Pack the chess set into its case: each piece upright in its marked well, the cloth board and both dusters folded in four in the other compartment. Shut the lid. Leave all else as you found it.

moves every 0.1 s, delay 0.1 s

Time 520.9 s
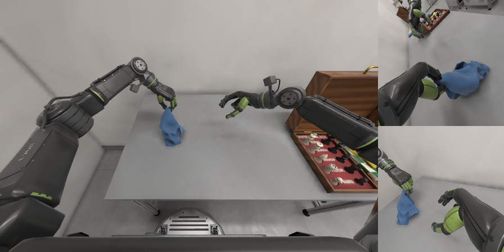C549 R538590354429570488484500599056t515511624i524582625m506583625r490540566l479539559e621566275 L473604372500600500400500509000t517456622i524444625m505446624r490457556l478458551e416561311 E500549

hold
L499496498500498500500
L499492498500496500500
L498487498500494500500
L498485497500492500500
L498483497500491500500
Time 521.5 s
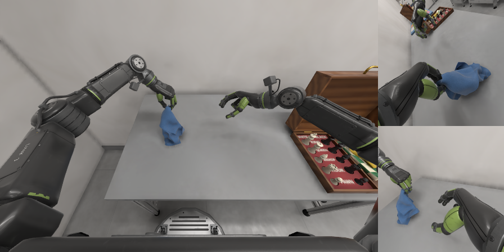C549 R538590354429570488484500599056t515511624i524582625m506583625r490540566l479539559e621566275 L473600371500600500400500501000t517456622i524444625m505446624r490457556l478458551e413559310 E500549

L498483497501492499500
L498483497501492499500e490490497
L499484497500492500500
L499484497500491500500
L499484497500491500500
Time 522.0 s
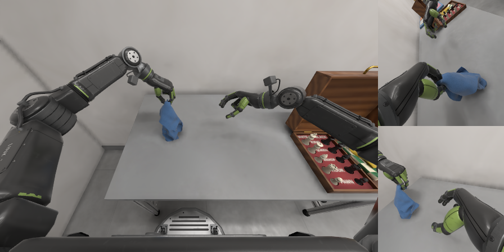C549 R538590354429570488484500599056t515511624i524582625m506583625r490540566l479539559e621566275 L472591370500600500401500485000t517456622i524444625m505446624r490457556l478458551e407555308 E500549

L498483497500492500500
L498483497500492499500
L498487497500493499500
L499491497500495500500
L499494498
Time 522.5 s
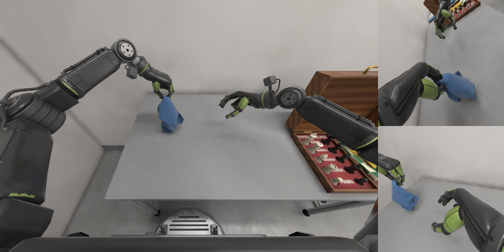C549 R538590354429570488484500599056t515511624i524582625m506583625r490540566l479539559e621566275 L472585369500600500404500472000t517456622i524444625m505446624r490457556l478458551e404552306 E500549

L499497499
hold
hold
hold
hold
